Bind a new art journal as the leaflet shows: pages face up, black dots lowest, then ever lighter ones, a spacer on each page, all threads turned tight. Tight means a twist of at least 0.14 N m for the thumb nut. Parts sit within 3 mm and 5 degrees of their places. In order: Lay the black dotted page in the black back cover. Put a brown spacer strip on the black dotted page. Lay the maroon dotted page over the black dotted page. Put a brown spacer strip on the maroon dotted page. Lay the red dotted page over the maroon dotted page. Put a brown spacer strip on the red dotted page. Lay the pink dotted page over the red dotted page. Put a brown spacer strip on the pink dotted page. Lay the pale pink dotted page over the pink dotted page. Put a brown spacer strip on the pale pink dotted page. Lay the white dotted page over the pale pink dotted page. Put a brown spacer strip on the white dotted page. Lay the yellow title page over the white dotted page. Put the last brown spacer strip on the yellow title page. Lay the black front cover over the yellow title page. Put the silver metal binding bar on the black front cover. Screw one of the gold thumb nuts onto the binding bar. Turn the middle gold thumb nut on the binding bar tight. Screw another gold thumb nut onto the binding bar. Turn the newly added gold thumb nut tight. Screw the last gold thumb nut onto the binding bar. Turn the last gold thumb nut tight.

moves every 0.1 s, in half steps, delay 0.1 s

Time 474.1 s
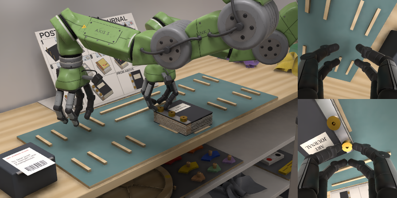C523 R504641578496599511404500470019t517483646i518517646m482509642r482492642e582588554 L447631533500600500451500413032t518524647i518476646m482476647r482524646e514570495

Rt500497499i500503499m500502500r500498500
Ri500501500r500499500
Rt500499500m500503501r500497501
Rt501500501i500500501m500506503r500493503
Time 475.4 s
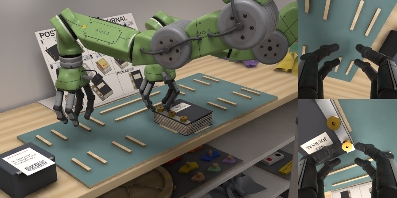C523 R505640578497599512404500472039t518472647i518526646m482526646r482474646e582587554 L447631533500600500451500413032t518524647i518476646m482476647r482524646e514570495

R508464507494496498500t500496500i500507500r500493500
R517464517491490498500m500503500
R537450537490478497500t500501500
R558428558491464495500r500499500
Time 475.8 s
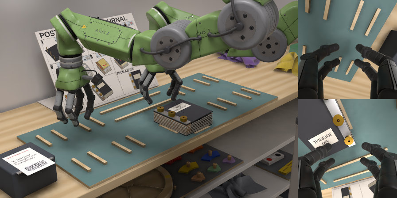C523 R506634579497600508405499470061t518461647i518537647m482537647r482463647e581586555 L447631533500600500451500413032t518524647i518476646m482476647r482524646e514570495

R571414571493454496500
R575416575494452495500
R577442576495452493500
R575476575498452496500
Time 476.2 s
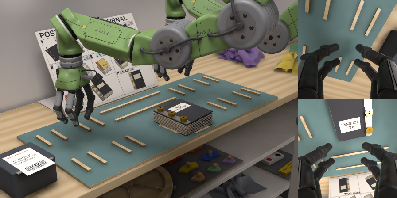C523 R519618592498600501417499444060t518462647i518538647m482538647r482462647e586580560 L447631533500600500451500413032t518524647i518476646m482476647r482524646e514570495

R575504575500452497500
R575516575501452498500
R564518563501460498500
R544514541501472498500
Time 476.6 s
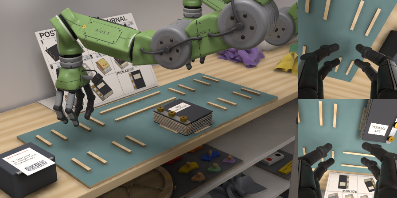C523 R534616608499600499441499419060t518462647i518538647m482538647r482462647e592577563 L447631533500600500451500413032t518524647i518476646m482476647r482524646e514570495

R524508521501486498500
hold
hold
R501500498501500498500
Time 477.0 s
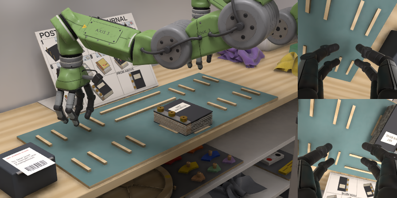C523 R540618614499600499453499412060t518462647i518538647m482538647r482462647e594577563 L447631533500600500451500413032t518524647i518476646m482476647r482524646e514570495

hold
hold
hold
hold
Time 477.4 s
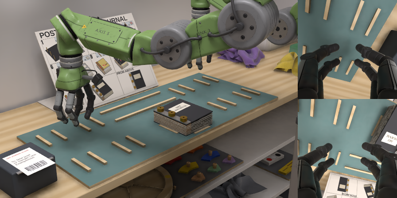C523 R540618614500600500453500412060t518462647i518538647m482538647r482462647e594577563 L447631533500600500451500413032t518524647i518476646m482476647r482524646e514570495

hold
hold
hold
hold
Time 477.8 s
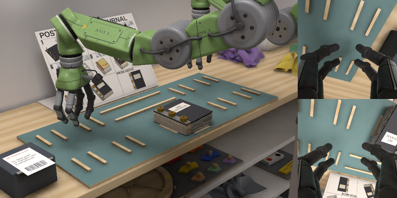C523 R540618614500600500453500412060t518462647i518538647m482538647r482462647e594577563 L447631533500600500451500413032t518524647i518476646m482476647r482524646e514570495

hold
hold
hold
hold
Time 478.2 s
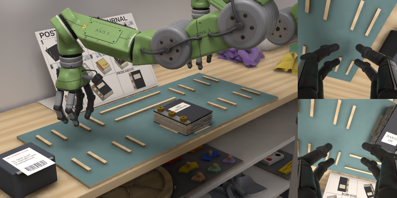C523 R540618614500600500453500412060t518462647i518538647m482538647r482462647e594577563 L447631533500600500451500413032t518524647i518476646m482476647r482524646e514570495

done
